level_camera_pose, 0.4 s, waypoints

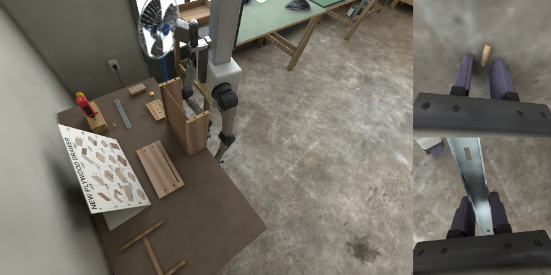R 45 1482 886, -19 76 -62, -96 -27 -3, 25. L 145 1688 684, 0 100 0, 41 0 -91, 28. Base. Camera 1700, 4 85 53, 100 -5 0
R511870471481576438404473497025 L536922421500600500541500409028 B500500500

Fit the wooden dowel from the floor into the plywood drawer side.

R511870471481576438404473497001 L536922421500600500541500409000
